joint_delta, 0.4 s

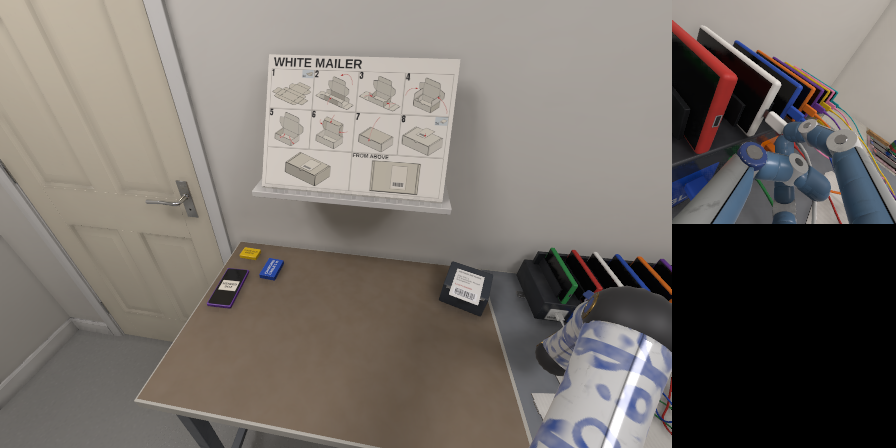R joints 33 57 1 100 23 -71 81, 598 -445 109, 59 -81 2, -81 -59 -2, 13, tips 0 28 101, 7 4 144, -6 4 144. Torso joints 530. Base. Camera 26 165 720, 79 13 -60, 17 -99 0

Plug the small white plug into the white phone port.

R495503502491506504493487t500500500i495499498m504498498 B500500500
